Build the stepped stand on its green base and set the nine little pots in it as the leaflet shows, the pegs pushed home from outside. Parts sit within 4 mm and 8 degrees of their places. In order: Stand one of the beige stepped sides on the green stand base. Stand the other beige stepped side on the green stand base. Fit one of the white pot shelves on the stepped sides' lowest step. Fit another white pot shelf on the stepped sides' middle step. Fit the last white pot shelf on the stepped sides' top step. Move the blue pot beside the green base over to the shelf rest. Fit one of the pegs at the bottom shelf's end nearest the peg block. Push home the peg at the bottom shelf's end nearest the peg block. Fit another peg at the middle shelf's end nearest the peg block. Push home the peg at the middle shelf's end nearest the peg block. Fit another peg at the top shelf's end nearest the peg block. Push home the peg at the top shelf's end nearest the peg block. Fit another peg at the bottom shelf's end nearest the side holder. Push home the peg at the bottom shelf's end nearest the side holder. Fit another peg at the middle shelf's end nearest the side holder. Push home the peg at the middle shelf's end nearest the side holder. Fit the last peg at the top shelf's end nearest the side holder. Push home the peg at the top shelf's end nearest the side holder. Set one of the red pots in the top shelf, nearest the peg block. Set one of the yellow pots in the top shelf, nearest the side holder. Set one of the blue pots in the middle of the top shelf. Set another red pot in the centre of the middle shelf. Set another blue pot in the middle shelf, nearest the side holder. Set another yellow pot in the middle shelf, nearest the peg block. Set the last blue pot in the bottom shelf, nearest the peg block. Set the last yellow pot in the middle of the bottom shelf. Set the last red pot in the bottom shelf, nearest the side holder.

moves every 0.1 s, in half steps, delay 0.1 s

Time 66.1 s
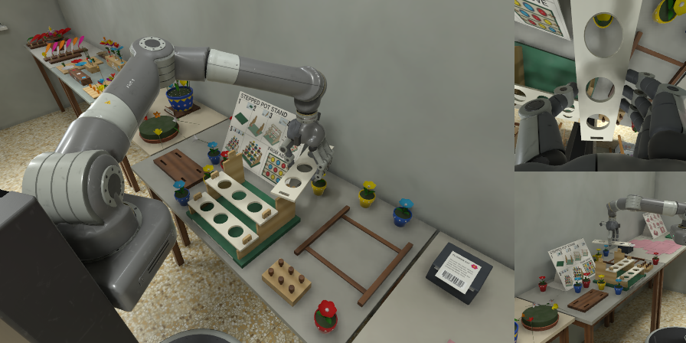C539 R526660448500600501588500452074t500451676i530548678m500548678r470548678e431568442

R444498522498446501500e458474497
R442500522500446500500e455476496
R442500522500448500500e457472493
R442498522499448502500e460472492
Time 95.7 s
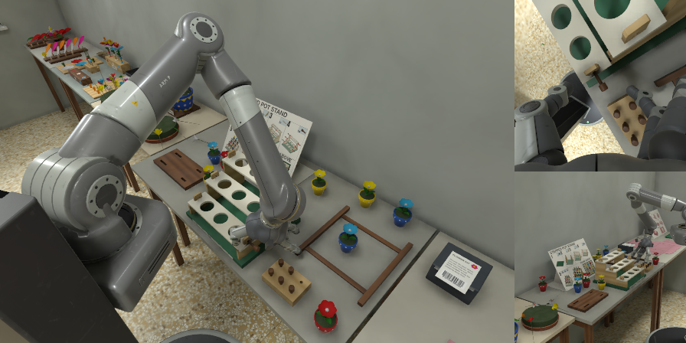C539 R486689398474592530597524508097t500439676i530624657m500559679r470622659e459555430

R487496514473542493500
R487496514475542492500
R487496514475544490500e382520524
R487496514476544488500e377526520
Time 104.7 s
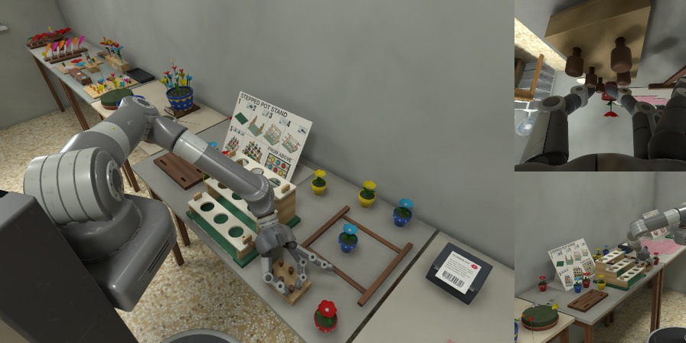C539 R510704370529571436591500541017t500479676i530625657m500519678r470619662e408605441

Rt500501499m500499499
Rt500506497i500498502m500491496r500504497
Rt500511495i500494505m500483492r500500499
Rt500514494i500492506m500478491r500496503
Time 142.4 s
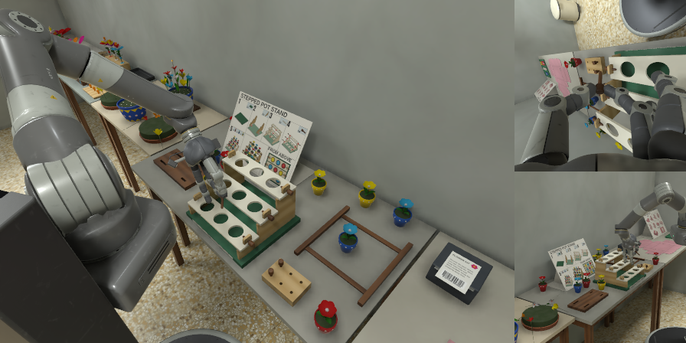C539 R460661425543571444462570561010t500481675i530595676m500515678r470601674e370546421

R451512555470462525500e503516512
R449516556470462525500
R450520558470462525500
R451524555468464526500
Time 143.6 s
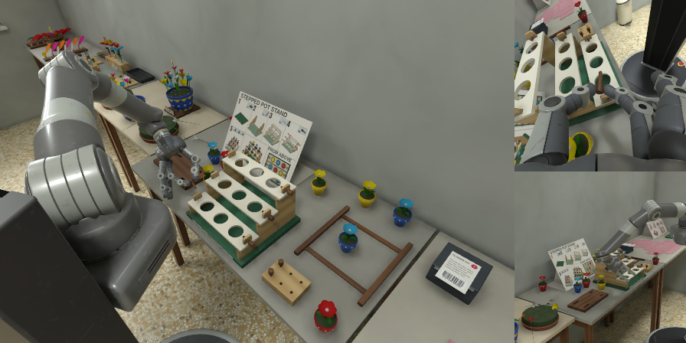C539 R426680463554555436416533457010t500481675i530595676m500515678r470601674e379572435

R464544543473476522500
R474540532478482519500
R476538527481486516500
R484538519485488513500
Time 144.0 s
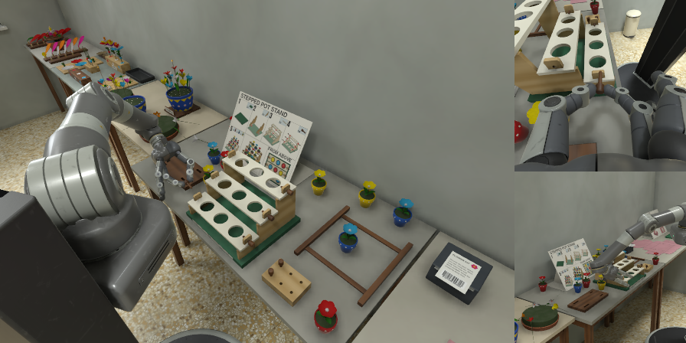C539 R418689472556551435421509439010t500481675i530595676m500515678r470601674e385593438

R499542502490490509500
R510536491495494504500
R508520492
R502504499501500502500
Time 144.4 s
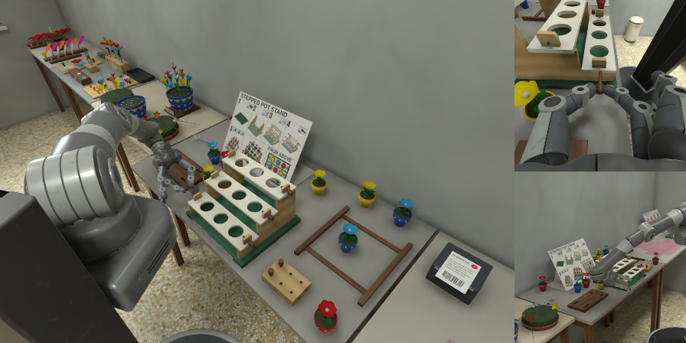C539 R418697472557549435425500434010t500481675i530595676m500515678r470601674e389607437

hold
hold
hold
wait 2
R505500495499496498500
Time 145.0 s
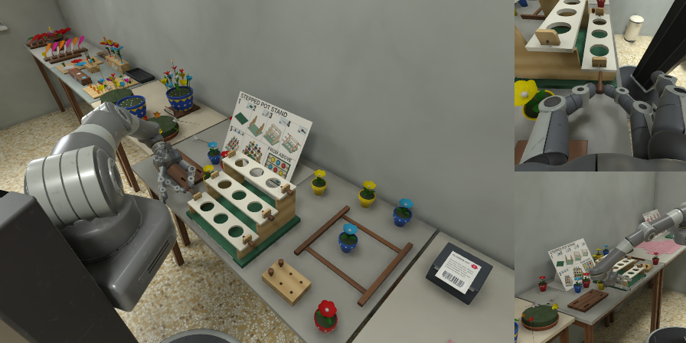C539 R418697473557550435425500434010t500481675i530595676m500515678r470601674e389607437

R510498491497492497500
R510498491
R508500492
R508502492
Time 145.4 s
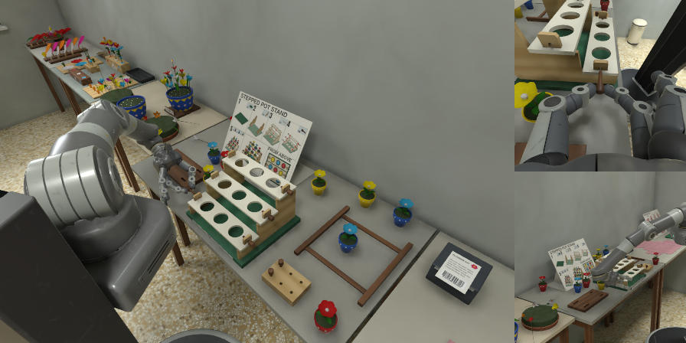C539 R420697471560548436427500432010t500481675i530595676m500515678r470601674e387604437

R507502490
R507504494
R503508497
R505506496
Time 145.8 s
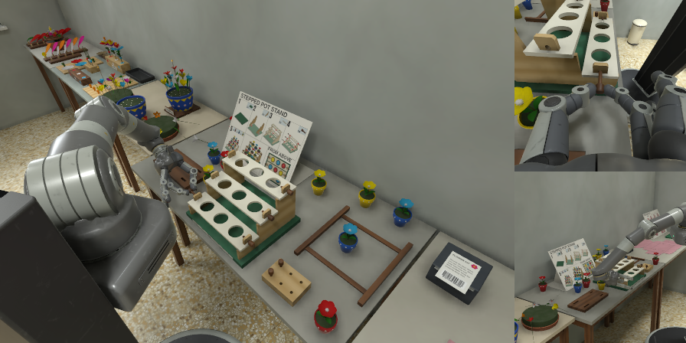C539 R421698470560549436427500432010t500481675i530595676m500515678r470601674e387602437

R507502494
R507498494
R505498495
hold
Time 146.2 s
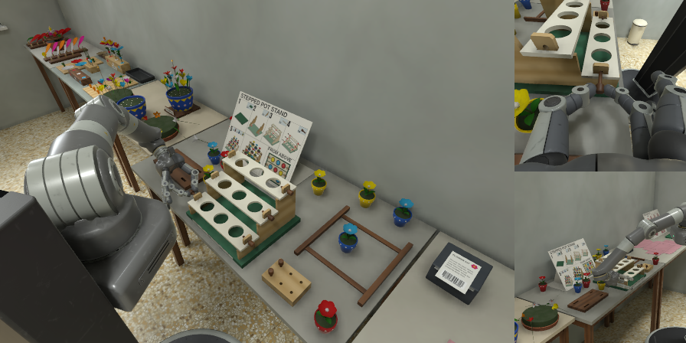C539 R422698468560548436427500432010t500481675i530595676m500515678r470601674e387601437

R501500498
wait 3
Rt500507498m500489496
Rt500501500m500499500
Rt500498500m500501500
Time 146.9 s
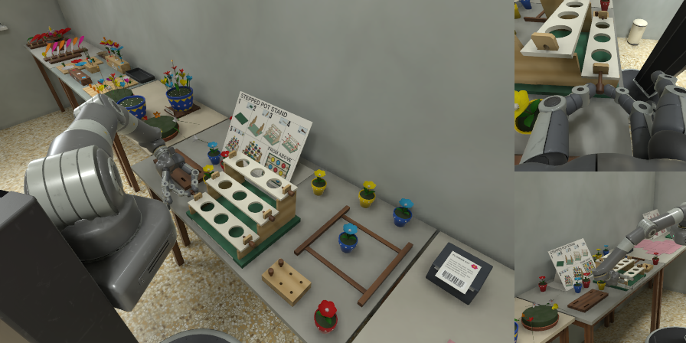C539 R423698468560549436427500432011t500481675i530595676m500515678r470601674e387601437

Rt500497500m500502500
Rt500496499m500503499
Rt500492500i500508496m500509500r500507496
Rt500484500i500516491m500518500r500514491
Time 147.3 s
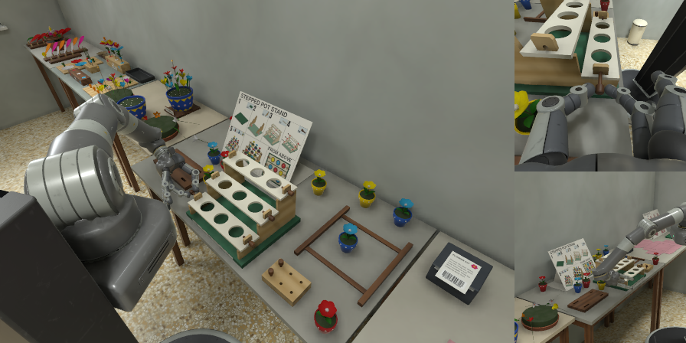C539 R423698468560548436427500432017t500478675i530595676m500518678r470601674e387601437

Rt500477500i500517491m500523500r500514491
Rt500473500i500516490m500526500r500513491
Rt500471500i500513490m500527500r500511491
Rt500480500i500511491r500509493
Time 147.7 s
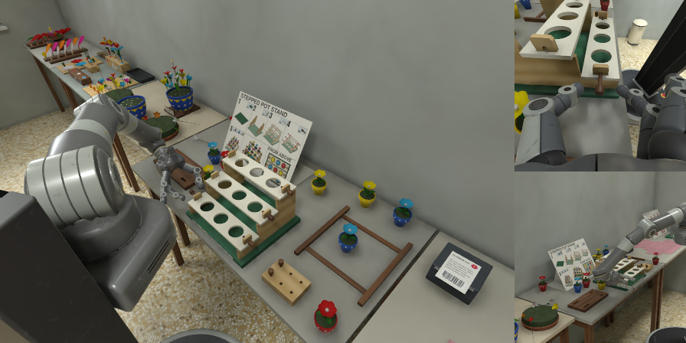C539 R423698468560548436427500432066t500454676i530614665m500544678r470617664e387601437

hold
Ri500505496r500504497
hold
R495488505
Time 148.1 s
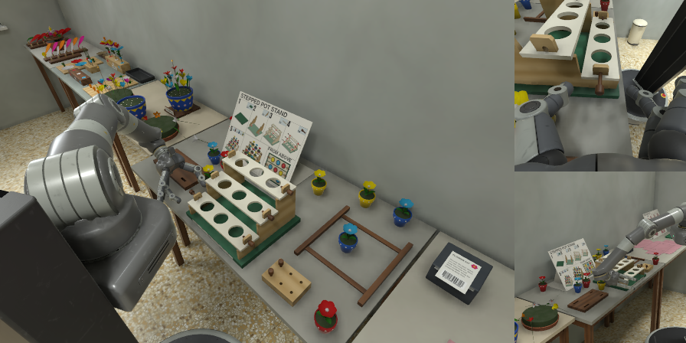C539 R423698468560549436427500432096t500439676i530624658m500559678r470625657e387601437

R484470517
R481458522510504499500r500502498e483466498
R491456511526512497500r500502498e475420501
R501458498538520496500
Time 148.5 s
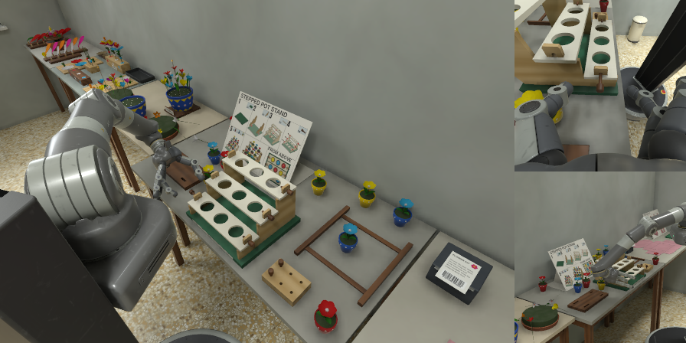C539 R420692472558552438425505434097t500439676i530624657m500559678r470623658e385597437

R510464491545526496500
R511470489547528497500
R511472487546530500500r500503497
R511478487544532502500
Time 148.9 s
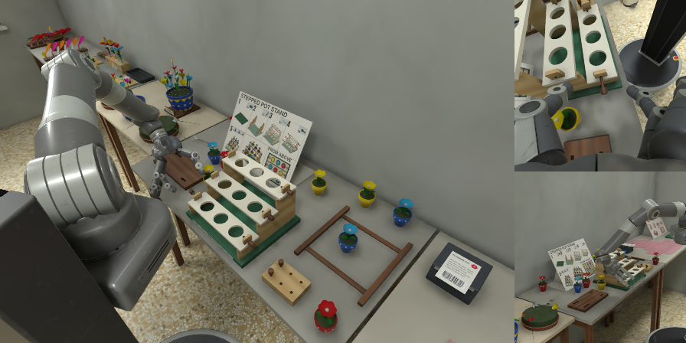C539 R421685470549570448414526455097t500439676i530624657m500559678r470623659e381571435

R513484488544534502500
R513490488542536503500
R513494486541538505500e512432476
R515498486540538508500e516440477
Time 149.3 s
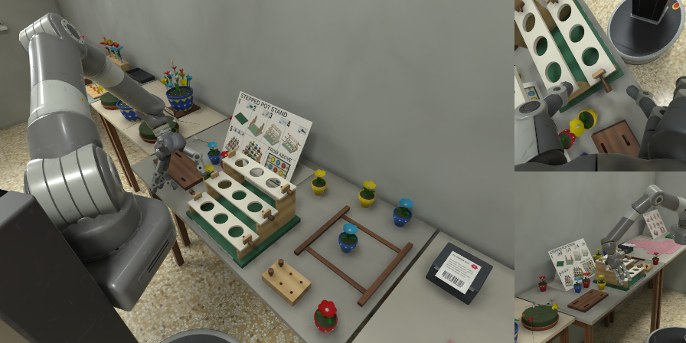C539 R424682467535586462406534491097t500439676i530624657m500559678r470622659e383551430

R515502487536540511500e526444480
R515504487534542511500e536448486
R515506487533542514500
R513506486531542514500
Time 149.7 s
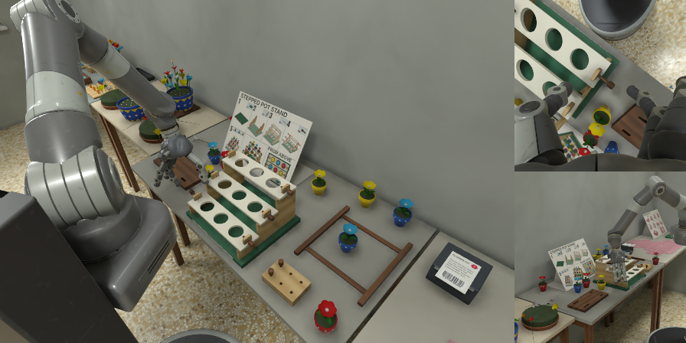C539 R427683464519596479408525530097t500439676i530624657m500559678r470622659e388538426

R515508486530542517500
R515512486528542519500
R513516488524540520500e599472499
R511524489520534519500e599490506
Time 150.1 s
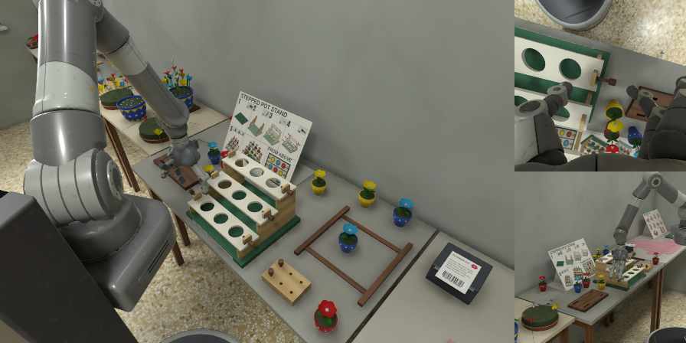C539 R429686462502600498422503562097t500439676i530624657m500559678r470622659e403529425

R507542494512522513500e594512516
R503552497506512507500e577532522
R500546500e547532520
R500532500e527524515
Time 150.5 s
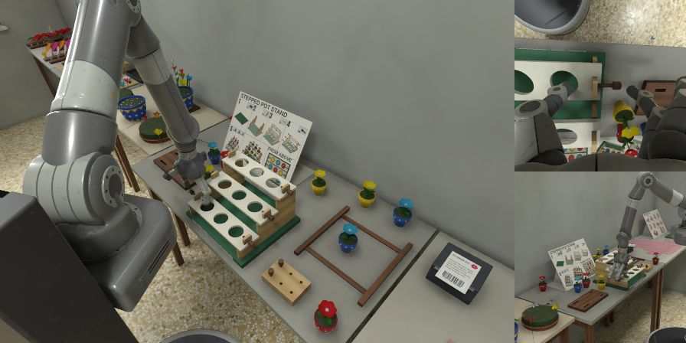C539 R430695461495600506433492574097t500439676i530624657m500559678r470622659e422531428

R500514500e512512507
R499504498501500502500e506502500
hold
hold
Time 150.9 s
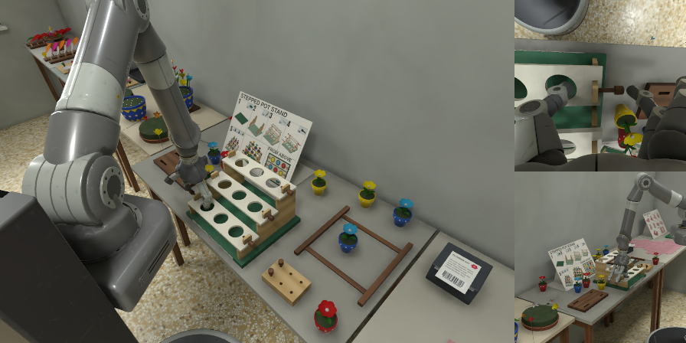C539 R430698460494600506433491573097t500439676i530624657m500559678r470622659e425534430

hold
R502500499t500507500m500494500r500502498
Rt500512500m500488500
R503500497
R503498495t500508500m500488500r500503497
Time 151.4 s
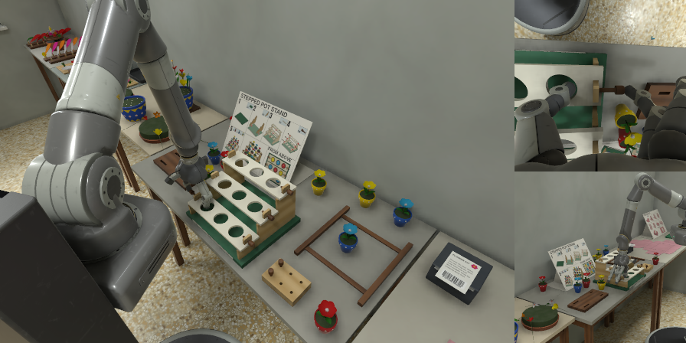C539 R431698460494600506433491573084t500445676i530624657m500552678r470622660e426534429

R503498495t500503500m500501500
R503500497t500504500i500498502m500492499r500502498
R503500497t500512499i500494505m500480497r500499501
R503500497t500520497i500493506m500466493r500496503
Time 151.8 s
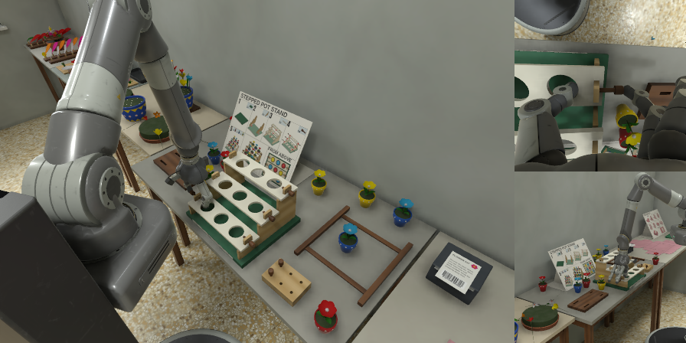C539 R431698460494600506432491573077t500449676i530624658m500550678r470621661e427534429

R505500496t500522496i500492506m500464492r500493505
R503498497t500528494i500492506m500466491r500492506
Rt500528493i500492506m500472492r500492506
Ri500492505m500471492r500492505
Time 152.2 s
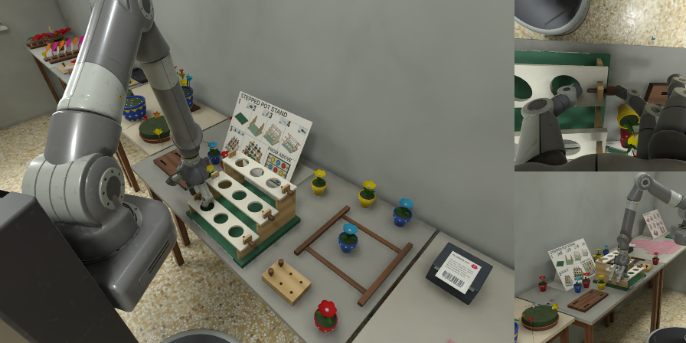C539 R432698459494600506432491573054t500457675i530614665m500535676r470613666e428534429

Ri500492505m500469491r500493505
Ri500492505m500468490r500495503
Rt500525494i500492505r500495503
Rt500521495m500472492r500499500
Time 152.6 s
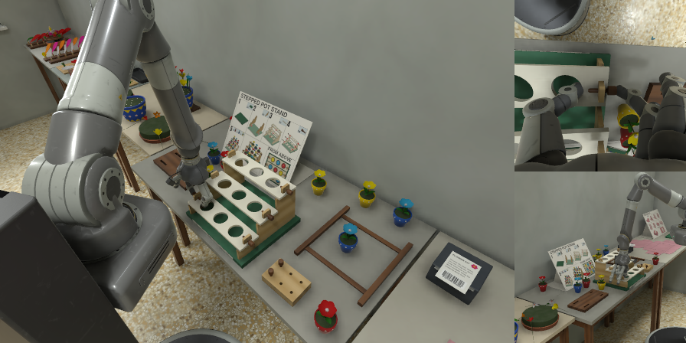C539 R432698459494600506433491573053t500459675i530605671m500536677r470605672e428534429

Rt500509499i500500499m500488498r500502499
Rt500499500i500505497m500500501
Rt500498500m500502500r500502499
Rt500497500m500503500
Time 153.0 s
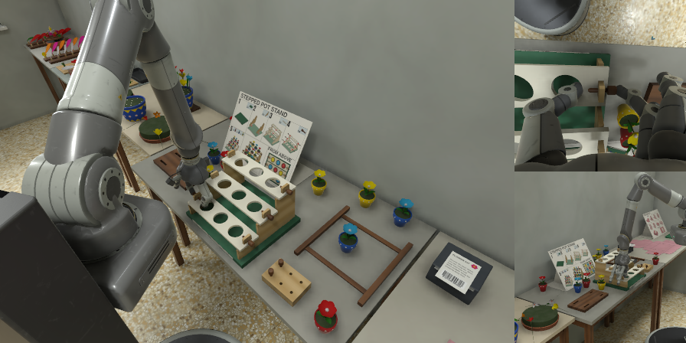C539 R432698459494600506433491573056t500457676i530604671m500537678r470606671e428534429

Rt500497499m500503499
Rt500494500i500508495m500508500r500508495
Rt500494500i500513491r500511492
Rt500497501i500514490r500511492
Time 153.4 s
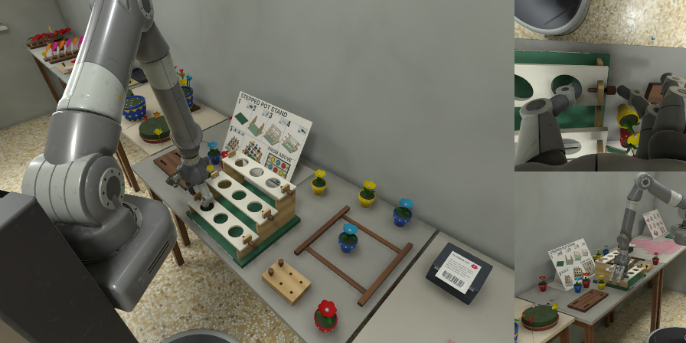C539 R432698459494600506432491573066t500453675i530610668m500543677r470610669e428534429

Rt500499500i500511492r500510492
Ri500507494r500508493
R502486499r500506494
R502468499i500502498
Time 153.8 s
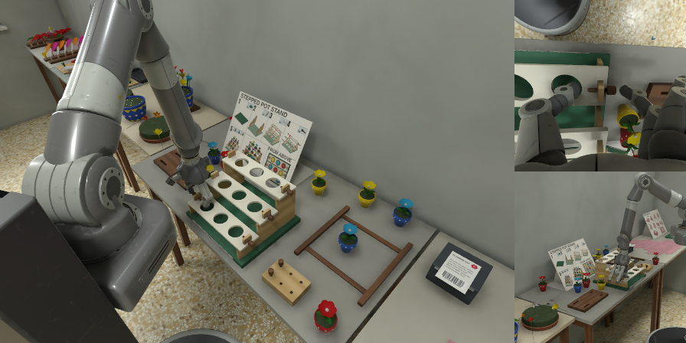C539 R432698459494600506432491573071t500451676i530622659m500546678r470621660e428534429

R499460498i500505496r500503498
R498464499
R500478500i500503497
R500492500
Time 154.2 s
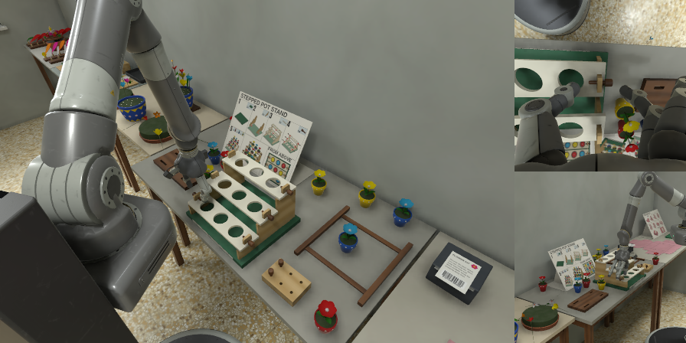C539 R432689459494600507433491573071t500451676i530625657m500546678r470625656e424528425

hold
hold
R513488488501504504500t500507500m500494500
R530476475500510508500t500512500m500488500
R545472460501516512500t500512500
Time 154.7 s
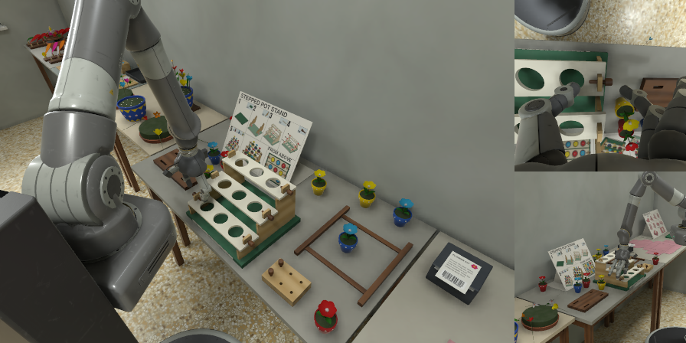C539 R433688458493600507433491574070t500452676i530625657m500545678r470625657e426526424

R555474452500520516500t500512500m500488500e589474461
R564472441500524521500t500512500m500489500e591476454
R573472434498528523500t500501500m500499500
R578472429496530524500t500506499i500497503m500491498r500498502
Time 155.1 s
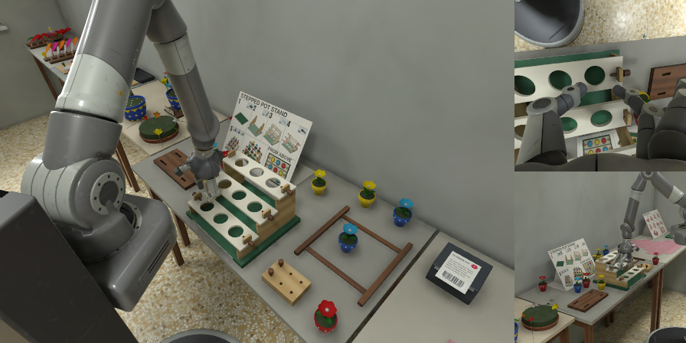C539 R444682447483598509447483583042t500466676i530625657m500531678r470625657e444520415

R580472430496528524500t500503500i500500501m500497500r500499500
R576472429494526524500t500505500
R578472431492528525500t500504500m500499501r500501499
R578474431492528525500t500506499i500499501m500491498r500502498
